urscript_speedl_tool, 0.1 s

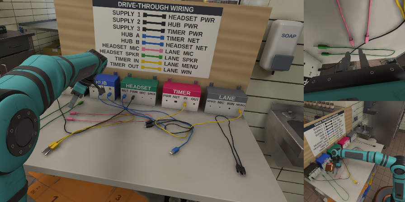R -330 429 768, -50 87 -4, 8 0 -100, 26. Base. Camera 490, 3 46 89, 100 -6 0

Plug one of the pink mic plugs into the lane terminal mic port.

speedl(in_tool([0.053, -0.010, 0.069, -0.03, 0.00, -0.05]), a=5)
rq_move(195)
set_base([0.000, 0.000, 0.00])
